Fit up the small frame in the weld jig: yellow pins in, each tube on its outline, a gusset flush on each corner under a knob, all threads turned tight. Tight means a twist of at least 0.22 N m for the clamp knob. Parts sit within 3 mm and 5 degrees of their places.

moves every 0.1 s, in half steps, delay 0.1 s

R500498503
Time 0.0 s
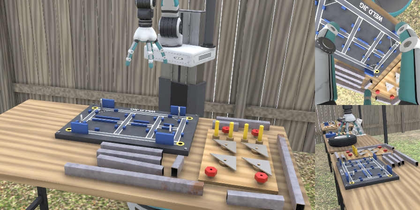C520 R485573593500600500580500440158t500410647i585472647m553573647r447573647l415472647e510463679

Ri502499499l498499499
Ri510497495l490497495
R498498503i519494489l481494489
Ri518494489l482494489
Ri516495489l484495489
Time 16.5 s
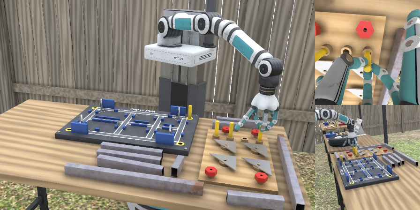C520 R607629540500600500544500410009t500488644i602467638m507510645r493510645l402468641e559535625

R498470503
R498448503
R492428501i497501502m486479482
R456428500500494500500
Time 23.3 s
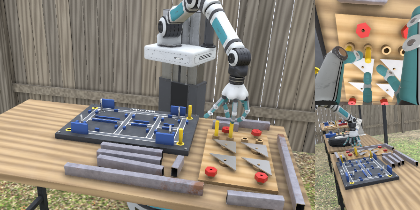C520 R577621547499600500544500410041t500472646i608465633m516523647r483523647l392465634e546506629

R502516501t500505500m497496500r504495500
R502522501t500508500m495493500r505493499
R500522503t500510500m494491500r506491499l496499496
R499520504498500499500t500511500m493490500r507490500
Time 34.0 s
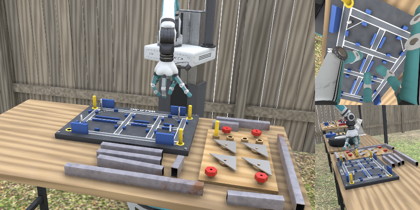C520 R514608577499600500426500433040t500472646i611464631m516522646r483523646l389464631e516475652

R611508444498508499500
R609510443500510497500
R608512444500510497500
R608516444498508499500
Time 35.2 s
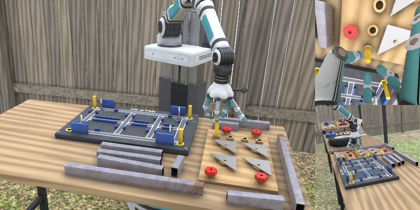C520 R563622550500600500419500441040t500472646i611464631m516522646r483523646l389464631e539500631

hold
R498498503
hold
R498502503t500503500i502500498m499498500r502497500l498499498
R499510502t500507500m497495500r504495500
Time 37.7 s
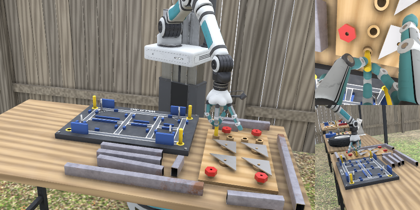C520 R563629550500600500419500441009t500488645i598468641m508511646r493510646l406469643e539504628

Rr513481485l501500500
Rl503501502
R500494503l505502502
R498482503
R495466504
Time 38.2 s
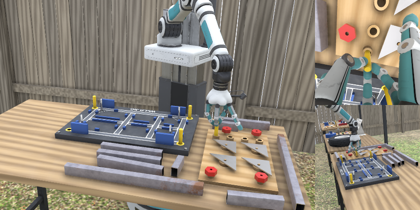C520 R563628550500600500419500441009t500488645i598468641m508511646r493511646l411471645e539503629

R495440504
R488420504
R451420507500502500500
R411434508500506500500
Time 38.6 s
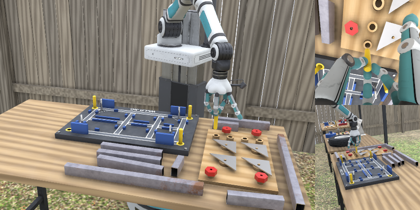C520 R558613551500600499419500442009t500488645i598468641m508511646r493511646l411471645e535494634

R388452509500512500500
R383466510500514500500
R381474511500516500500
R381478511502518501500
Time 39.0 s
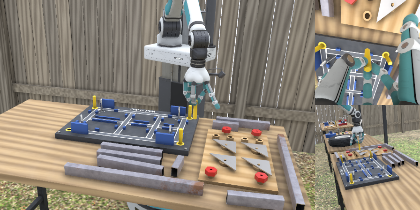C520 R532605553501600499413500450009t500488645i598468641m508511646r493511646l411471645e523486639

R381482511502516501500
R380484510500516500500
R379486512499518502500
R379488512499518502500
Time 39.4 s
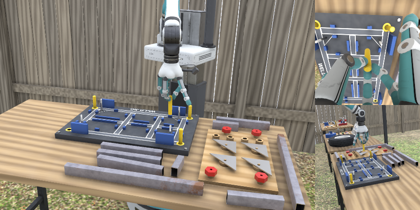C520 R506602555501600499407500462009t500488645i598468641m508511646r493511646l411471645e512484641

R379492512502518501500
R379494512502516501500
R379496512499516502500
R380494510499518502500
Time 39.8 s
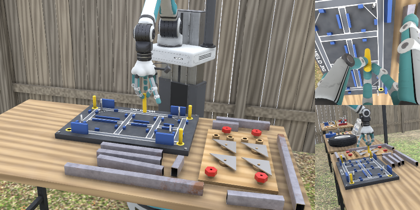C520 R479601557501600500403500475009t500488645i598468641m508511646r493511646l411471645e501485642

R380496510500518500500
R379500512500516500500
R377502511499516502500
R379502512500518503500
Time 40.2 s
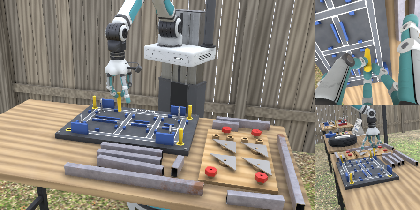C520 R452602559501600499401501487009t500488645i598468641m508511646r493511646l411471645e489490641

R379504512500518503500
R380508510499516502500
R381512511500516500500
R381516511500516500500
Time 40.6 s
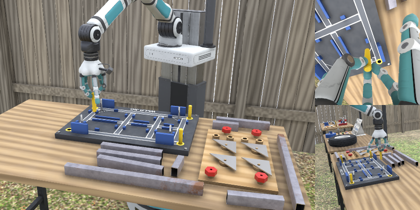C520 R425604561500600500400500501009t500488645i598468641m508511646r493511646l411471645e476500639

R383526510499512502500
R391536511499506502500
R430556509t500524483r512480485
R469570505
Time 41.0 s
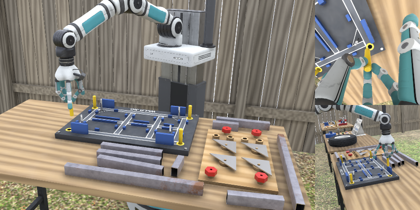C520 R403613563501600500400501507009t500488645i598468641m508511646r493511646l411471645e464517638

R493560503
R499538502
R500516503
hold
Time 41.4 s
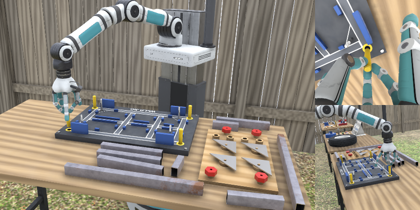C520 R402623563500600500400500506009t500488645i598468641m508511646r492510646l411471645e463523636

hold
Rt500523483m487482485
hold
R503502502499502502500
R503506502500502503500t500524483r513480484
R503508502
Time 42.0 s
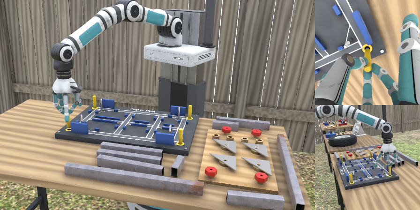C520 R402624563499600500400499507009t500488645i598468641m507511646r492510646l411471645e463523636

R502508504
R500508503
R500508503
R500508503
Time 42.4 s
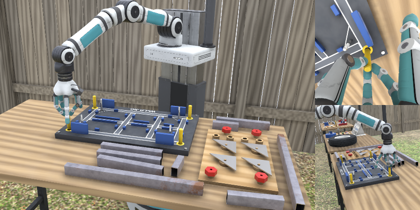C520 R402626563499600500400499507009t500488645i598468641m507511646r492510646l411471645e463524636

R500508503
R500508503
R500508503
R500508503
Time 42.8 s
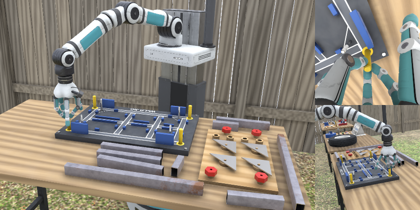C520 R402628563499600500400499507009t500488645i598468641m507511646r492510646l411471645e463526636

R500508503
R500506503
hold
hold
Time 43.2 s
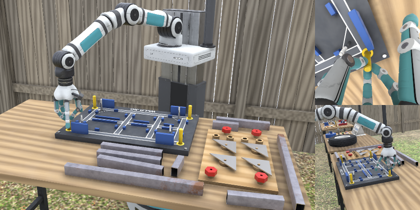C520 R402630563499600500400499507009t500488645i598468641m507511646r492510646l411471645e462527635

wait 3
R500500503
hold
hold
R499502504t500513492i501500499m493490493r507489493
Rt500499500i501500500m500499500r500499500
Rm500501500r500501500
Rm500501500r500501500
R502502504t500500499m500501499r500501499
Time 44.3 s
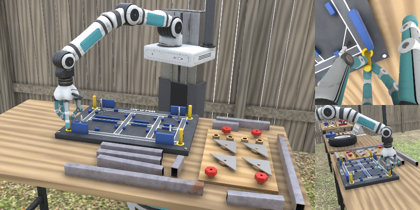C520 R402631563499600500400499507013t500486646i598469642m508512646r492512647l411471645e462527635

Rm501501499r499501499l498499499
Rt500495500m503504500r496504500l497499499
R500494503t500490500i508497494m506508500r493508500l487496493
R500482500t500487501i510496492m508509501r493509501l484495491
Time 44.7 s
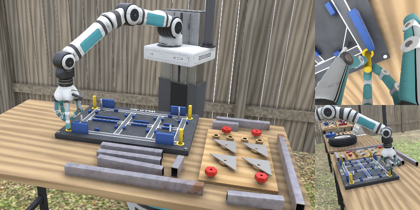C520 R402631563499600500400499507019t500483646i599468641m510515646r490514646l409470644e462527635

R500468500t500488501i509497493m508510501r493510501l485495490
R502448501t500490501i508497493m506508501r494509501l488496491
R507432500500496500500r496506500l492497493
R531438488500472500500t500497500i504499496
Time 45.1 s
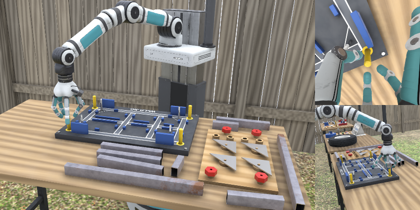C520 R403621562499600500400499506048t500467647i610464631m519526647r481526647l389464631e464521636

R559458476500442500500
R570478467500422500500l498499498
R569490468501414498500
R566500469501412498500
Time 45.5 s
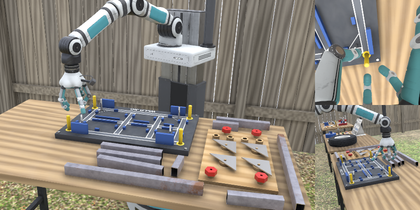C520 R415615556499600499408498461051t500466647i612464629m519527647r480527646l389464631e471514634

R565504470501412498500l499500499
R565510470501412498500
R561518472498416499500
R548538478498436499500
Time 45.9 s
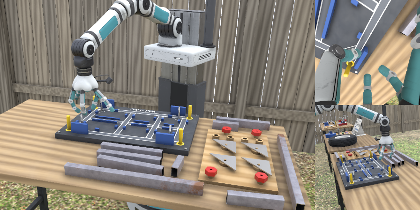C520 R429617549500600500452500412051t500466647i612464629m519527647r480527646l388464630e477514630

R534552487500460500500
R516550494500482500500
R506532499
R499516504
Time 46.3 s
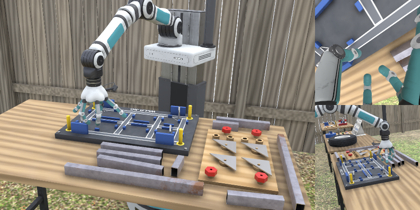C520 R436627546500600500477500403051t500466647i612464629m519527647r480527646l389464631e478520627

hold
hold
hold
hold
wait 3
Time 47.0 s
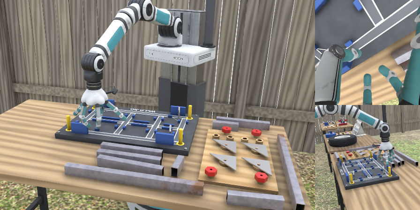C520 R436628546500600500476500403051t500466647i612464629m519527647r480527646l389464631e478520627

R500496503
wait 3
B501502500
B504509500
B508519500
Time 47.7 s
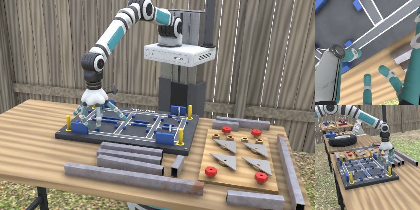C520 R436628545500600500476500403051t500466647i612464629m519527647r480527646l389464631e479520626

R501500498 B513529500
B517538500
B520546500
B522552500
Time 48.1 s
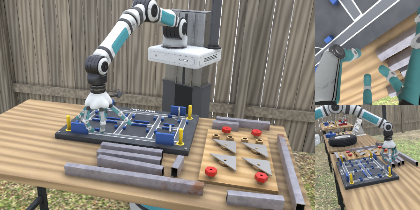C520 R444629529500600500476500403051t500466647i612464629m519527647r480527646l389464631e487521611

B524556501
B525559501
B526560500
B526559500
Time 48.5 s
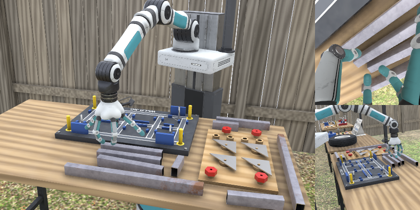C520 R461629502500600500476500403051t500466647i612464629m519527647r480527646l389464631e501520586

B525557500
B523553500
B520548500
B517541501
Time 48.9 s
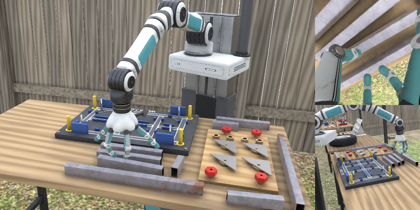C520 R472629482500600500476500403051t500466647i612464629m519527647r480527646l389464631e514520564

B514533501
B510523500
B506514500
hold
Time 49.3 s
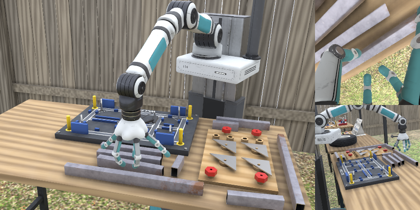C520 R478629472500600500476500403051t500466647i612464629m519527647r480527646l389464631e520520554

hold
hold
hold
hold
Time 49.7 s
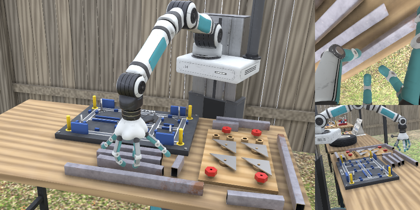C520 R478628472500600500476500403051t500466647i612464629m519527647r480527646l389464631e520520554

R496512502
R491526506
R491534506
R495530504
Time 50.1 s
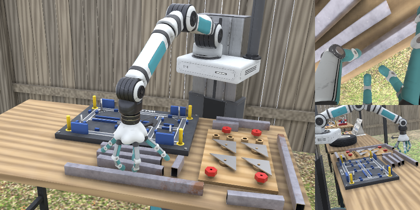C520 R477633472500600500476500403051t500466647i612464629m519527647r480527646l389464631e519524553

R498518503
R500504503
hold
hold
R502512501t500502500m499499500r501499500
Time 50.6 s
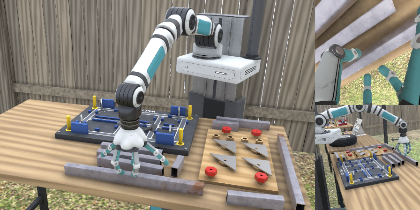C520 R477636472500600500476500403051t500466647i612464629m519527647r480527646l389464631e519526552

R502524501t500505500m497496500r503496500
R502528501t500505500
R500524500500498500500t500505500m497496500r503496500
R500514503t500505500m497496500r503496500
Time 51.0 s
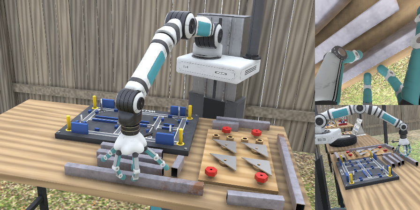C520 R477642471500600500477500403041t500472647i612464629m517523647r483523647l389464631e519531551

R499502504t500505500m497496500r503496500
Rt500505500m497496500r503496500
Rt500505500m497496500r503496500
R500498503t500505500m497496500r503496500
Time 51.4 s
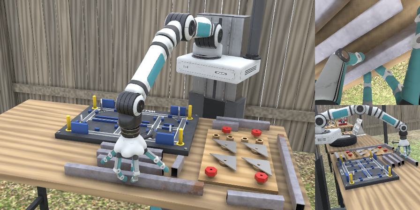C520 R477643472500600500477500403030t500478647i612464629m514519647r486519647l389464631e519531551

Rt500505500m497495500r503496500
Rt500506497m497495497r503496497
Rt500518489i497501503m491486490r509487491l501500501
Rt500528480i495501505m485478483r515479484l504501503
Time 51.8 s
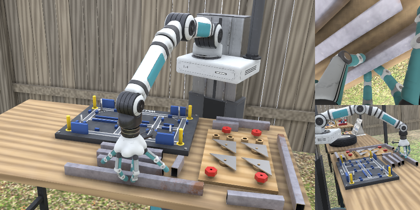C520 R477643472500600500477500403024t500481646i612464630m511517647r489517646l389464631e519531551

Rt500530477i494502505m484476481r515476482l507502506
Ri494502505m486476482l506502505
Ri494502505m488475483r511476484l506502505
Rt500529479i494502505m490475484l505502504
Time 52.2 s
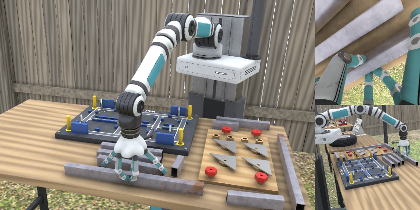C520 R477643472500600500477500403021t500482645i605466636m508517645r492517645l396466637e519531551

Ri494502504r510476484
R500494503i494502504m490475483l503501502
R500492503
Ri495502503m491474483r509475484
Rl501501501
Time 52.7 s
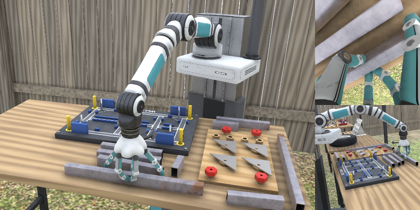C520 R477643472500600500477500403021t500482645i596469642m508516645r491516645l401468640e519531551

Ri496501502m492474483l502501501
Rt500530478i497501502r508475484
Ri495501502l505501502
Ri489503505l506502503
Ri481506508l519506508
Ri481506507l519506508
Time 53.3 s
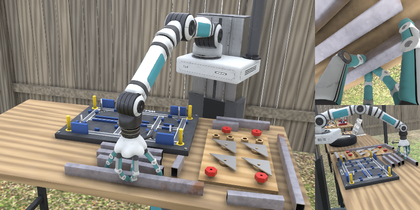C520 R477643472500600500477500403021t500482646i587472646m508516645r491516645l407470644e519531551

Ri481506505l519506507
Ri480507504l519506505
Ri480507503l520506504
Ri480507501l520506502
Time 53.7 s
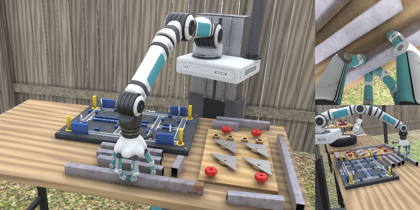C520 R477643472500600500477500403021t500482646i563479653m508516645r491516645l431478652e519531551

Ri481507500l520507501
Ri481509499l519509500
Ri483512498l518511499
hold
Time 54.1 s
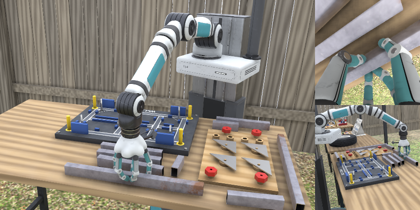C520 R477643472500600500477500403021t500482645i544481654m508517645r491517645l452480654e519531551

Ri482511497l518511497
R499486504i484515496l516515497
R499472504i488516497l515519496
R496456512i495515498l515519495
